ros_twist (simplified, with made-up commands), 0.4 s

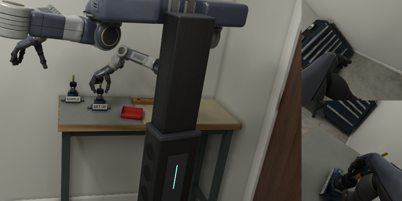R 558 36 102, 0 -1 -100, 30 95 -1, 42, tips 15 18 124, 24 76 125, 6 76 125, -10 40 66, -21 40 59. L 361 400 314, 11 -9 -99, -65 -76 0, 96, tips 15 12 123, 21 -106 124, 4 -106 125, -13 -107 122, -28 -104 102. Base. Camera -956 568 704, 81 -45 -37, -44 -89 11

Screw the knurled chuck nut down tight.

right_twist: {linear: {x: 0.001, y: 0.001, z: 0.001}, angular: {x: 0.01, y: 0.00, z: 1.38}}
right_gripper: {position: 0.029}
right_thumb: {thumb_x: 0.000, thumb_y: 0.008, thumb_z: 0.002}
right_index: {index_x: 0.000, index_y: -0.013, index_z: 0.001}
right_middle: {middle_x: 0.000, middle_y: -0.013, middle_z: 0.002}
right_ring: {ring_x: 0.000, ring_y: 0.000, ring_z: 0.003}
right_little: {little_x: 0.000, little_y: 0.000, little_z: 0.000}
left_twist: {linear: {x: 0.000, y: 0.000, z: 0.000}, angular: {x: 0.00, y: 0.00, z: 0.00}}
left_gripper: {position: 0.096}
left_thumb: {thumb_x: 0.000, thumb_y: 0.000, thumb_z: 0.000}
left_index: {index_x: 0.000, index_y: 0.000, index_z: 0.000}
left_middle: {middle_x: 0.000, middle_y: 0.000, middle_z: 0.000}
left_ring: {ring_x: 0.000, ring_y: 0.000, ring_z: 0.000}
left_little: {little_x: 0.000, little_y: 0.000, little_z: 0.000}
cmd_vel: {linear: {x: 0.000, y: 0.000}, angular: {z: 0.000}}
